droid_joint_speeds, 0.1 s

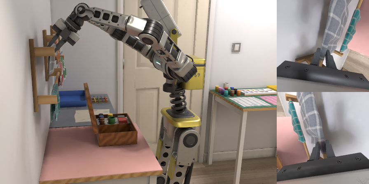R joints 122 -3 -97 39 97 -71 -48, 645 26 561, 66 18 -73, 74 -1 67, 19. L joints 134 28 -121 61 111 -63 117, 647 218 561, 67 -7 -74, -74 1 -67, 18. Torso joints 486. Base. Camera 572 1535 716, -22 -94 -25, -98 22 2

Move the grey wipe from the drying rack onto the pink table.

[0.04, 0.06, 0.01, 0.11, 0.00, -0.02, 0.05, 0.86, 0.02, -0.01, 0.00, 0.00, 0.01, -0.04, 0.01, 0.87, 0.000, 0.000, 0.000, 0.00]
